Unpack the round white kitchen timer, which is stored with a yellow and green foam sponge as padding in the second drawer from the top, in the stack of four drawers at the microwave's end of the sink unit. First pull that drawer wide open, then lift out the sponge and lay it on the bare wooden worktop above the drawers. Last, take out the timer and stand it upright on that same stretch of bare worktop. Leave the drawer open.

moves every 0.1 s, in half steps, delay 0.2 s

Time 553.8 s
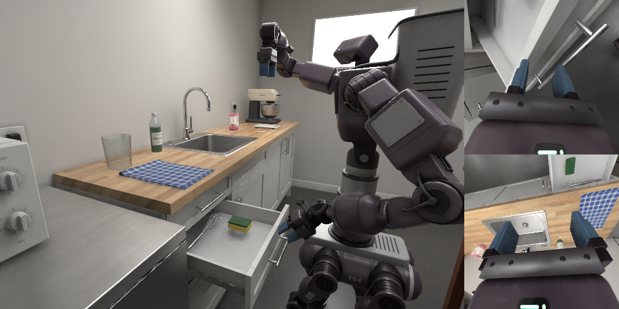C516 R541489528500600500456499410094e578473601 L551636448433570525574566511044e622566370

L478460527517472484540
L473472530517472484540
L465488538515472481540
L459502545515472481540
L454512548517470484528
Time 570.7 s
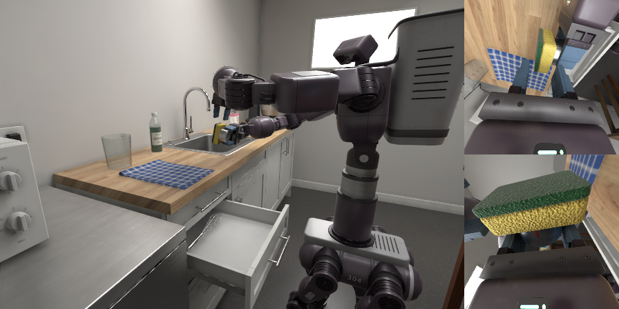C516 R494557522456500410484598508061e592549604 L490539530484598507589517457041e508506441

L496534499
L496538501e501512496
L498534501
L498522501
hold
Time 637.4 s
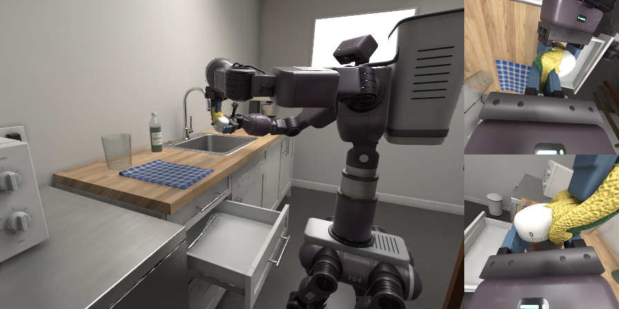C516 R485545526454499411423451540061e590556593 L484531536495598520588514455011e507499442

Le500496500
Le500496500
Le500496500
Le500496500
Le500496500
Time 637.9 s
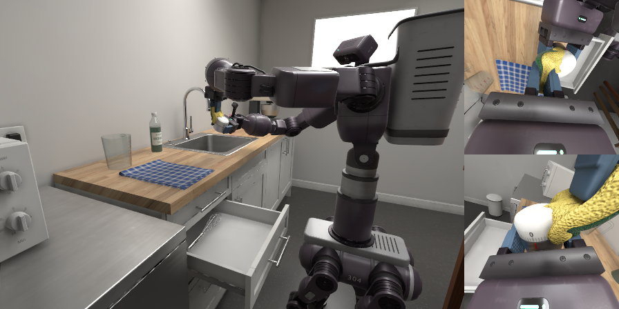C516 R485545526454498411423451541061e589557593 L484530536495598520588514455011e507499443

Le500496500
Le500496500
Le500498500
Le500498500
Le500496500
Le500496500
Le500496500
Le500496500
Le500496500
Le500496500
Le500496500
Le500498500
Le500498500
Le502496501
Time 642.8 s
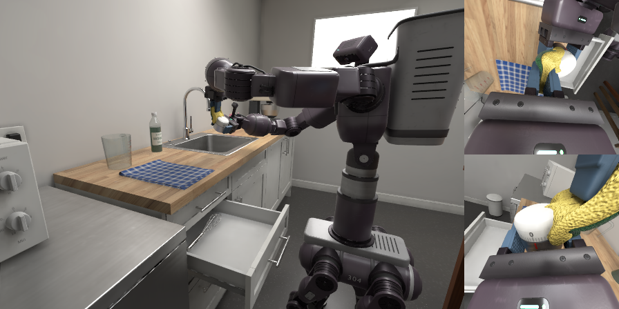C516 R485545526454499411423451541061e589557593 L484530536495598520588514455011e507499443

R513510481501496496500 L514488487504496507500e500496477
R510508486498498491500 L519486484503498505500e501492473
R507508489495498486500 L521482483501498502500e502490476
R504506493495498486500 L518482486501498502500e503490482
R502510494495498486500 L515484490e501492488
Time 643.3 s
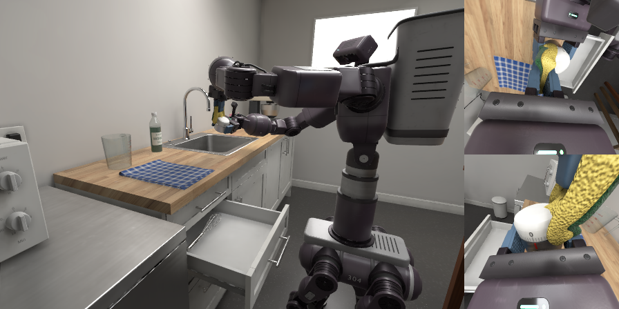C516 R486545524456499410418459541061e589556594 L489529531492598520589517457010e508498437

R501512498 L510486494500500500500e500494492
Le501494498
Le501494498
Le501494498
Le501496498
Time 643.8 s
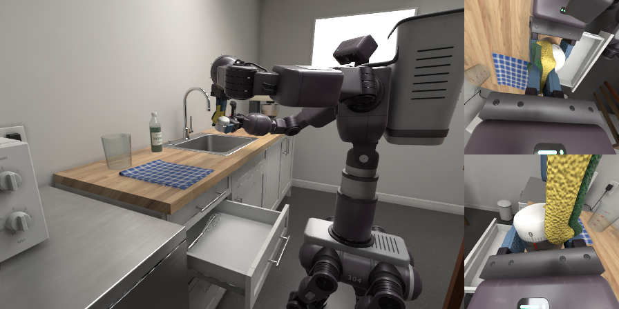C516 R487544524457499410416464541061e589555594 L491528529490598520589517457010e508498435

Le501496498
Le500496500
Le501496498
Le501494498
Le501494498
Le501496498
Le501496498
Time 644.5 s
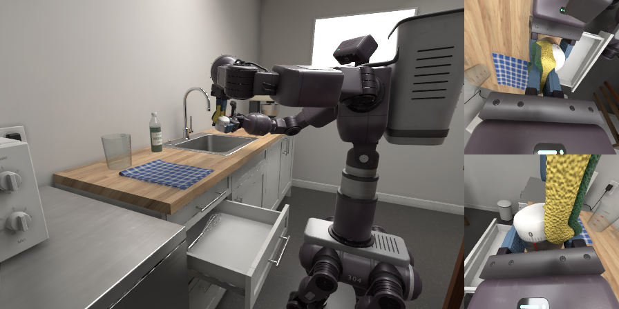C516 R487544524457499410416464541061e589555594 L491528529490598520589517457010e508498435

Le501496498
Le501494498
Le501494498
Le501496498
Le501496498
Le500496500
Le501496498
Le501496498
Le501494498
Le501496498
Le501496498
R500514500501500498505 Le501496498
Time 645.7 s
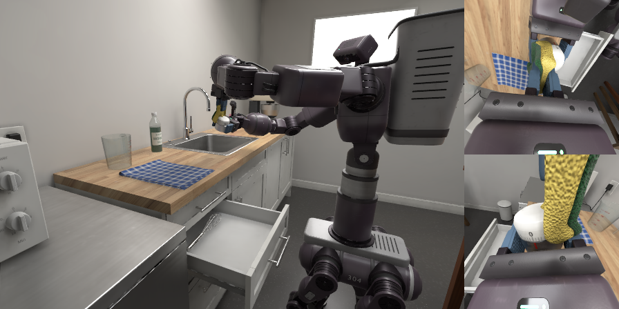C516 R487544524456499410416465541061e589555594 L491528529491598520589517457010e508498435

R498516499 Le501496498
R498518501 Le501496498
R498520501 Le501496498
R498522501 L502488501e501494498
R498520499 Le501496498
R496520501 Le501496498
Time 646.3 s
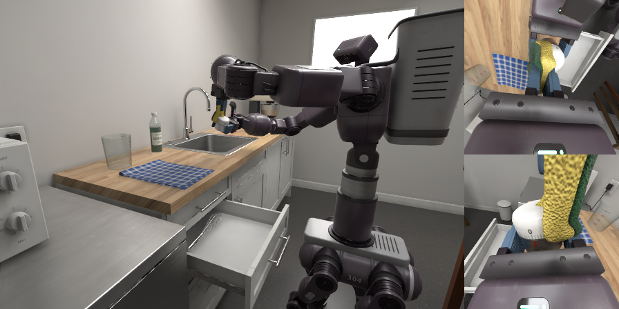C516 R486545524457499410416465541061e589556593 L491528529490598520589517457010e508498435

R498520501 Le501496498
R498520501 Le501496498
Le501496498
Le501496498
Le501496498
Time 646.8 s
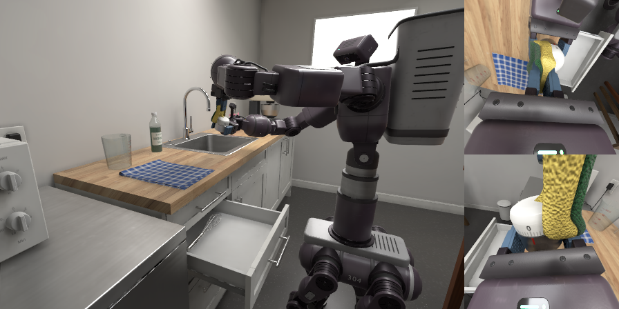C516 R485547524457499410416464541061e589556592 L491528529490598520589517457010e508498435

Le501496498
Le501496498
Le501496498
Le501496498
R500514500501502496490 Le501494498
Le501494498
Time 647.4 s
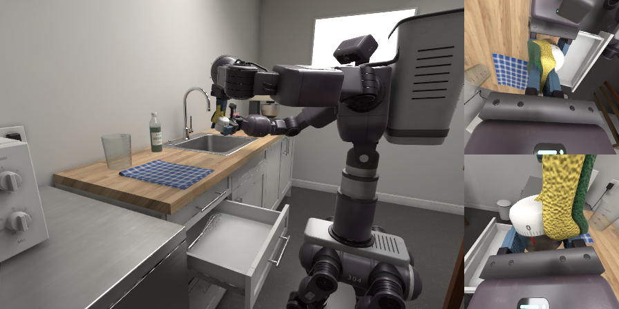C516 R485547524457499410416464541061e589556592 L491528529490598520589517457010e508498435

Le501496498
Le501496498
Le500496500
Le500496500
Le500496500
Le501496498
Le501496498
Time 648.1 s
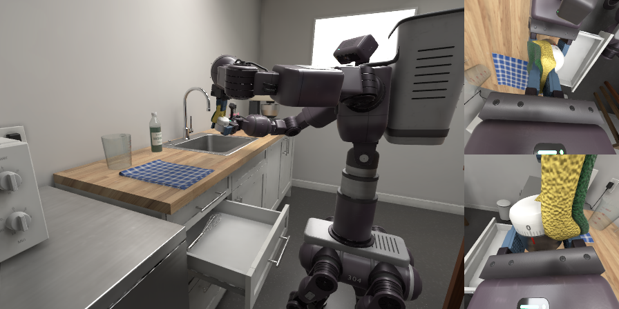C516 R485547524456499410416465541061e589556592 L491528529490598520589517457010e508498435

R499514502501500498500 Le501494498
Le500494500
Le500496500
Le500496500
Le500496500
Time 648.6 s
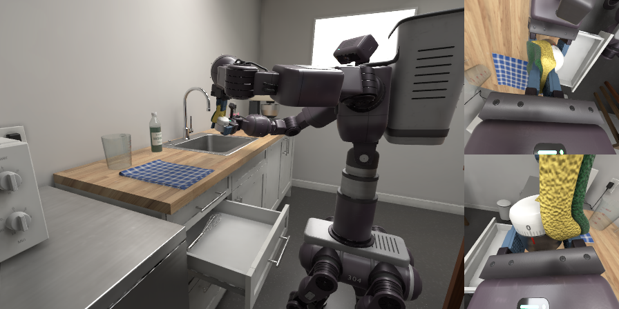C516 R485547524456499410416465541061e589556592 L491528529490598520589517457010e508498435

Le501496498
L500490500e501496498
R502514501504500501500 L495492503e499496502
R502514501505500505500 L490494506e498498506
R500514500507500512500 L482496512e499500512
R500512500510500517500 L475498514e500500516
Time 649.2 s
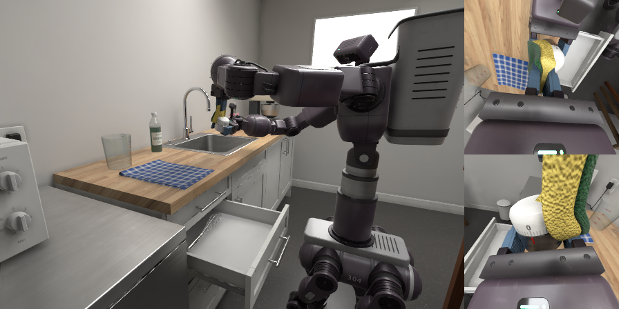C516 R485547524456500410416463541061e589556592 L490529530491598520589517457010e508498436

R503510497513500522500 L469496514e499498518
R505510495514500525500 L469492514e500498516
R506512493511498522500 L472492513e500498515
R509510490510496517500 L475488510e500496508
R514510487509496513500 Le499496504
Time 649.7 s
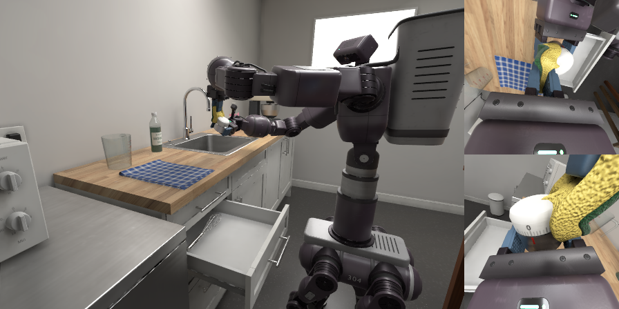C516 R484548525455500411423450539061e589557591 L485530533493598519589515456011e507499440

Le500496500
Le501494498
L487490503e501496498
R512512485 Le501496498
Le501496498
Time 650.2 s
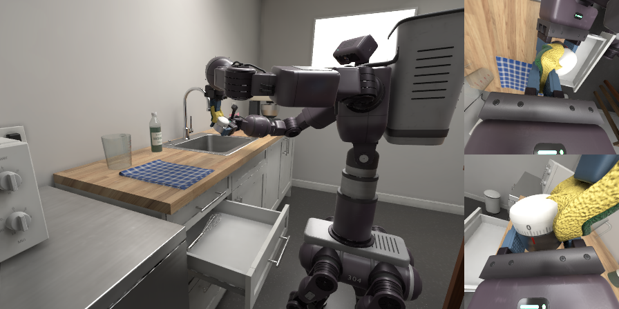C516 R484547526455499411425446539061e589557591 L484529534493598519589514456011e507498442

Le501496498
Le501496498
R514512487508496510500 Le500496500
R512512487510496515500 L484488504502498507500e499494502
R512510487511496520500 L482486504500498506500e501492504
R514510487514496525500 L480482505500496508500e500490506
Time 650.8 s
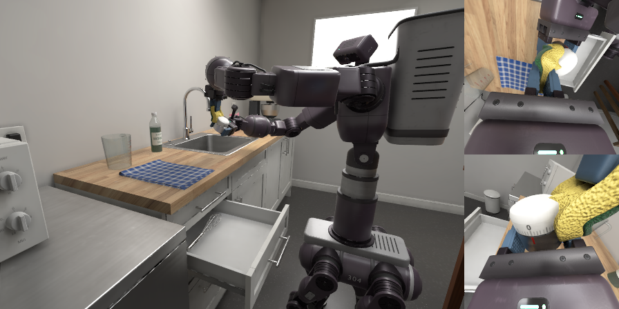C516 R484547526455499411425446538061e589557591 L483530534493598519589514456011e507498442

R514512485516496525500 L480480505e500490506
R514514485515496523500 L480482505502498509500e501490504
Le501490502
Le500492500
R517516484510494511500 Le501494498
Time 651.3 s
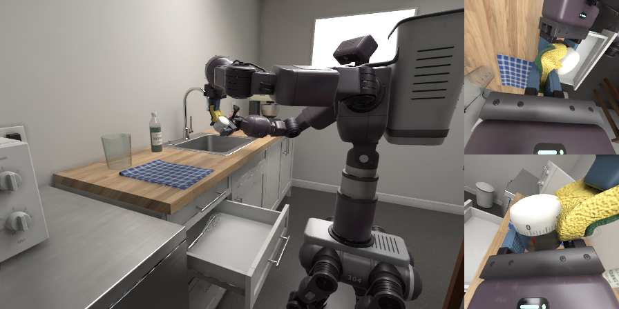C516 R483547526454499411433435536061e589558590 L482529534492598516589514456011e507497444

Le501494498
Le501494498
Le501494498
Le501494498
L483484502e501494498
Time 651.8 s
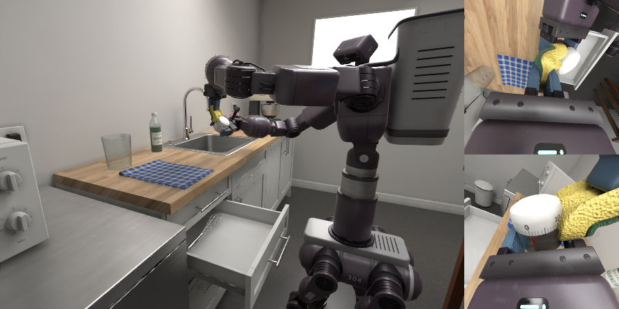C516 R483547526454499411433434535061e589558590 L482529534492598516589514456011e507497444

L481484501502498507500e500492500
L477482500e500490500
R516514488509496513500 L473482499502498509500e500490500
L474480497e501490498
L476480498502496509500e502490499
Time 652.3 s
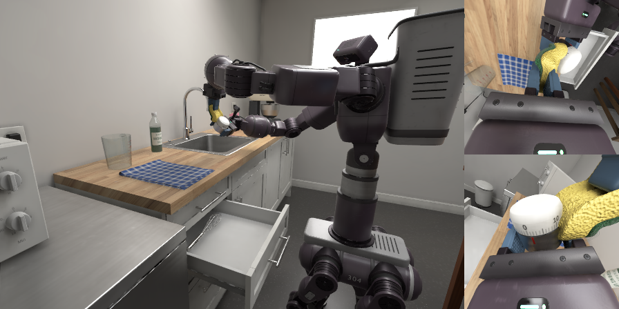C516 R483547526454499411434434535061e589558590 L481528534492599515589514456011e507497444

Le502490499
Le501492498
R518518486 Le501494496
Le501492496
L482482499e501490496
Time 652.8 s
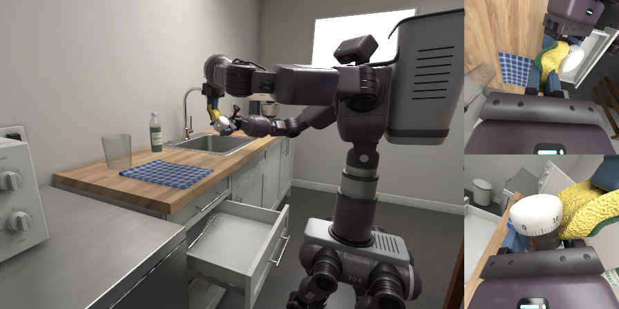C516 R483547526454499411434434535061e589558590 L480528534492599514589514456011e508496444

Le501492496
Le501492498
Le501494498
Le501494498
Le501492498
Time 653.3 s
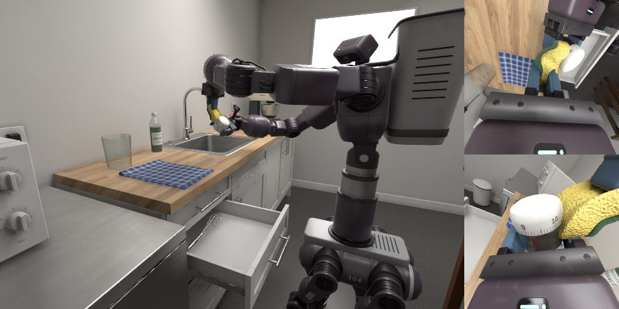C516 R483547526454499411434433535061e589558590 L480527534492599514589514456011e508496444

Le501498498
R502500499501498502500 Le499502498
Le499502498
Le501502498
Le501500498
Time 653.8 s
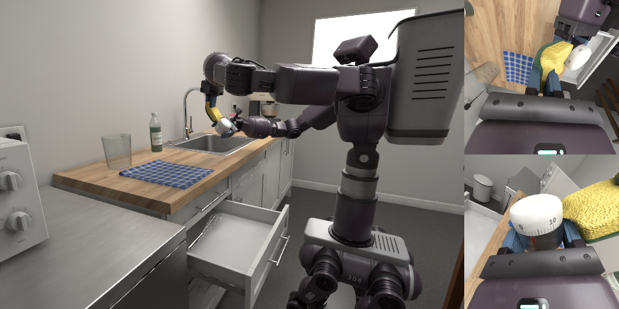C516 R485549524456500410437429531061e589559590 L478525534488598516589517457010e508495444

Le501500498
Le501502498
Le501502498
Le501502498
L496502499e500500500
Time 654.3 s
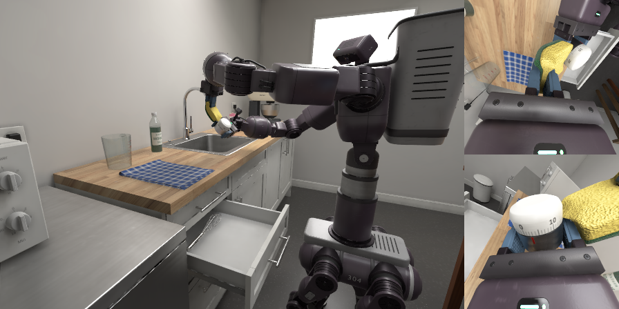C516 R485549524456500410437429531061e589559590 L478525534488598516589517457010e508495444

L489500501e501500504
L482498504e500498508
L474492505e500494515
L472490505e502494515
L480494505e503496513
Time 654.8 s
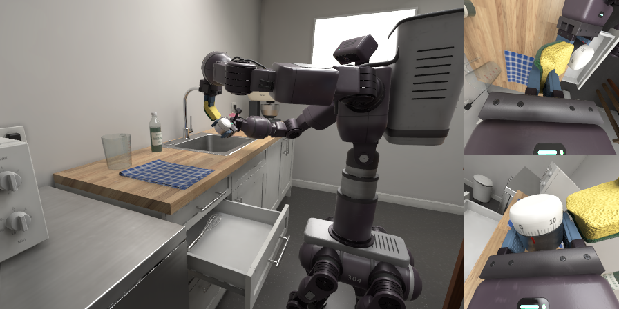C516 R485549524456500410437429531061e589559590 L475524535488598516589518457010e508495445

L489498503e502500509
L494504500e499502502
Le500500500
hold
hold
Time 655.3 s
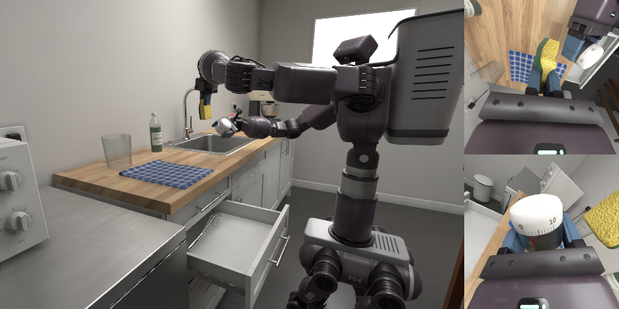C516 R485549524456500410437429531061e589559590 L471523536488598516589518457010e508494449

hold
hold
hold
hold
R502500501497500497500 L492508498501502502500e500506494
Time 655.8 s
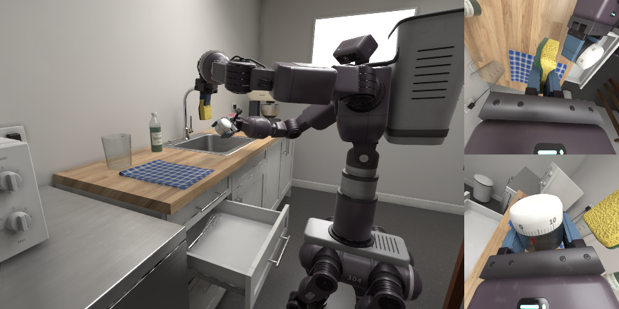C516 R485549524456500410437429531061e589559590 L471523536488598515589518457010e508494449

R501502502496500493500 L479520494505506505500e499512487
R500506506492500485500 L464538488508510510500e497524479
R502506509487498480500 L450548485510514515500e499532473
R504510509483498477500 L444564485513518520500e498542468
R503508511482498474500 L442570486517520523500e498546468
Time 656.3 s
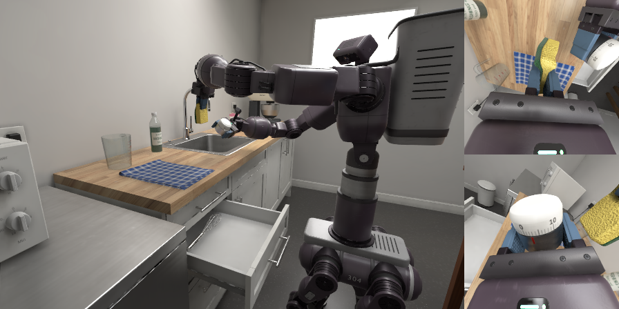C516 R486550525456499410431436534061e590559590 L465529534484596520585524453010e508496446

R503512513481498470500 L456574492517520523500e503552468
R503508513481498470500 L473568501518522526500e504550470
R505508512481498472500 L489566511518524526500e505550472
R505512514481498472500 L496568514518522526500e507552475
R502512515481498470500 L500566516518522524500e508550479
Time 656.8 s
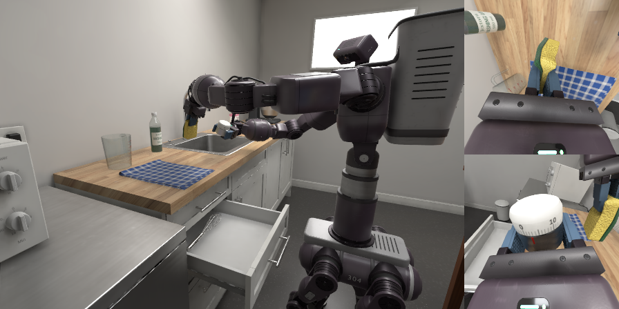C516 R487552528457495410417462541061e591560590 L454547533470587540567549444010e508509438

R503510513481498472500 L502562515518522524500e509552484
R504508509482498474500 L504562516518522524500e509554488
R502508507485498477500 L502564515517520523500e510552492
R500504506490500485500 L502560509513518520500e510544494
R503502505494500492500 L506556502510514515500e512540495
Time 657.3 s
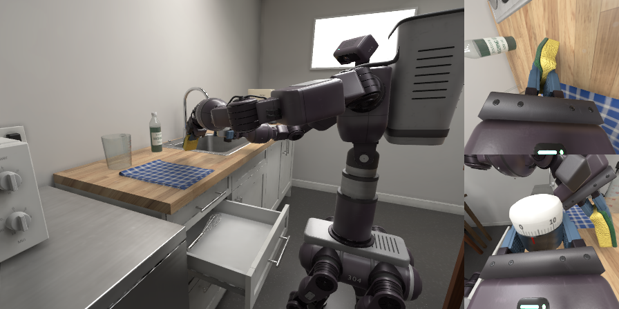C516 R487555532457490410410493544061e593562591 L454565537463570560543571444010e511523432

R501500502497500497500 L511552490508508508500e510536492
L512548485503504503500e509526490
L509542484501502502500e506520491
L508532486e503518495
L507526489e502516499
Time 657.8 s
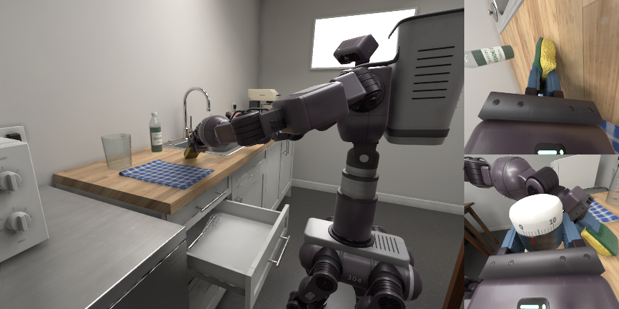C516 R487556532456488411410500544061e594562591 L456580536461561569530579447010e514534428

L503516495e500508500
L501508498e497502505
Le497500505
hold
hold
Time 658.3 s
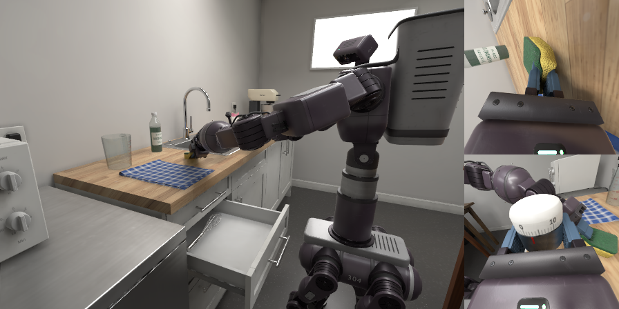C516 R487556532456488411410500544061e593562591 L458584534461561569530579447010e515536427

L503490497
hold
hold
hold
hold
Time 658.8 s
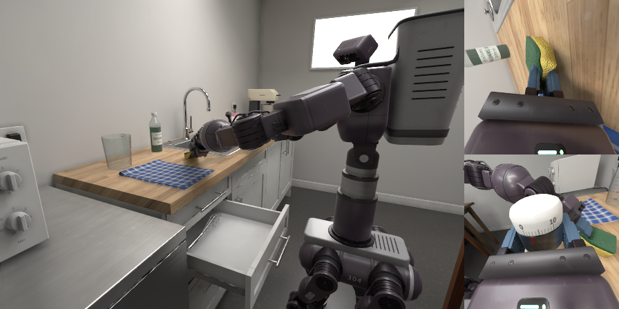C516 R487556532456488411410500544061e593562591 L458582534461561569530579447010e515535426

L497510503500500500526
hold
hold
hold
hold
hold
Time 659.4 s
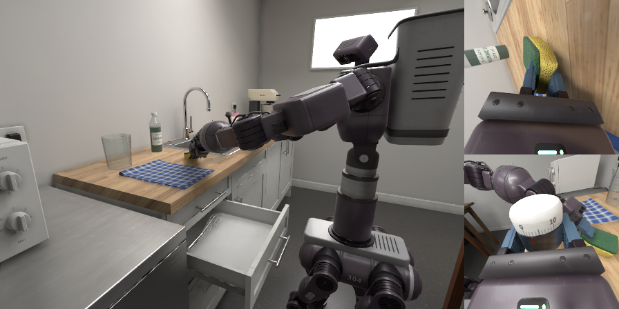C516 R487556532456488411410500544061e593562591 L457584534461561569530579447028e515536427

hold
L503500497
L507498489498500499500
L513486476499500498500
L519470470499498496500
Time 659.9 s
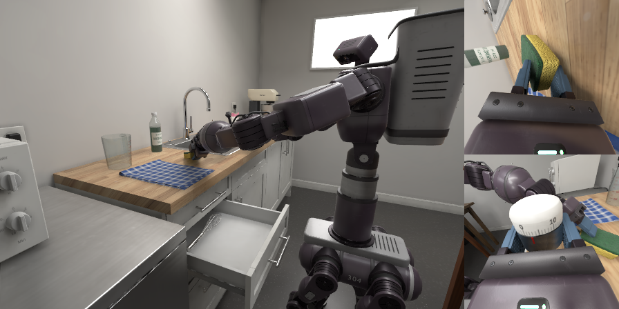C516 R487556532456488411410500544061e593562591 L458584534461561569530579447036e515536426

L522456471496496493500
L525450476491494487540
L524444482487492480540
L525442486484490473540
L525440490484490473540
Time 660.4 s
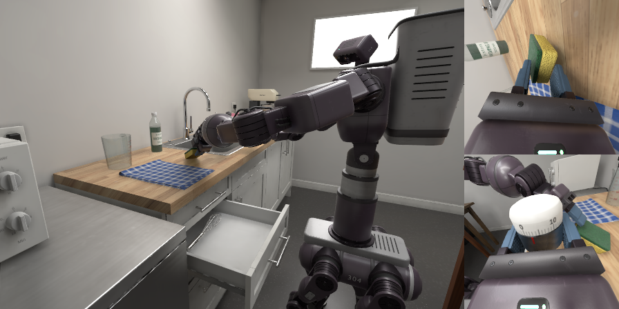C516 R487556533456488411410500544061e593562591 L463575527463566566536575444036e515530418

L527442491484490473537
L525442490483488471500
L527440491483488471500
L529442491483488471500
L529446493483490471500
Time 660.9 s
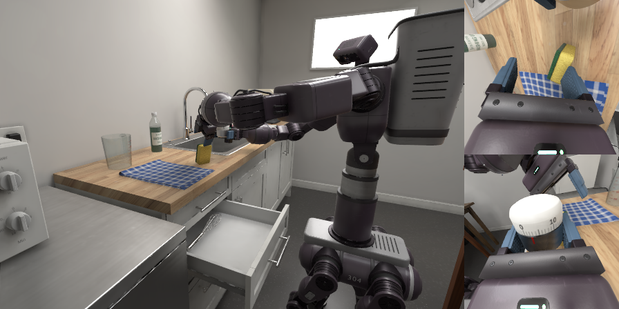C516 R487556532456488411410500544061e593562591 L470559523476583551558554439080e512517418

L532452503483490473500
L539460517483490473500
L545470533483488473500e488474551
L548478544484488473500e490478559
L549484548486490475500
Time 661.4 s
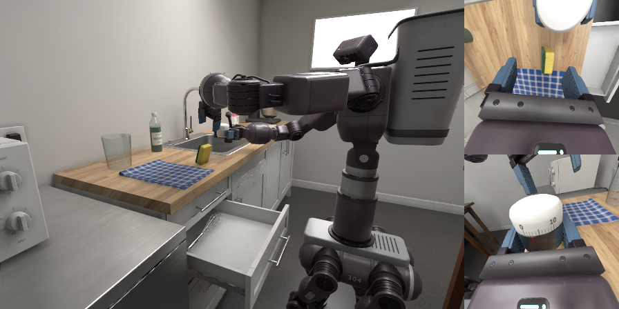C516 R487556532456488411410500544061e593562591 L479545523496594535574526439080e510508425

L544486545487492478500
L531492531490494485500
L518496517494496490500
L509498506
hold
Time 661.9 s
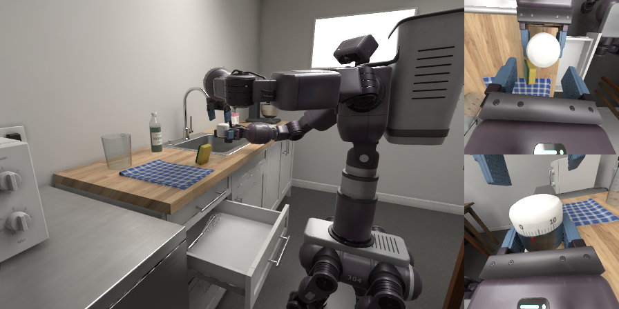C516 R487556533456488411410500544061e593562591 L490541534513597522583502444080e508504440

hold
hold
hold
L500500500
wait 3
L493500488501500504480
L484500473502500507500
